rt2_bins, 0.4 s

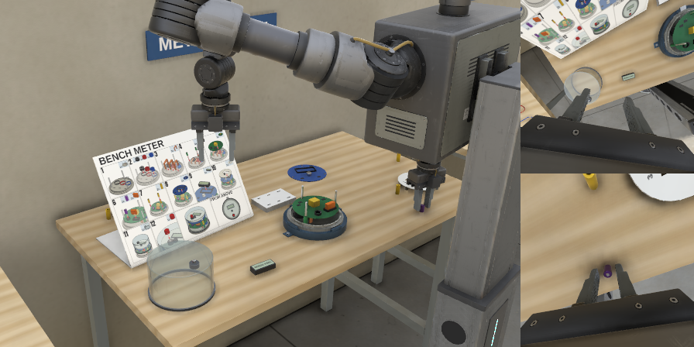R 193 -291 24, 0 0 -100, -33 -94 0, 30. L 431 340 317, 0 0 -100, -71 -71 0, 60. Base. Camera -520 1221 893, 61 -66 -43, -73 -68 1

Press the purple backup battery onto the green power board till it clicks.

0 128 128 128 128 128 128 255 128 128 128 128 128 128 116 128 128 128
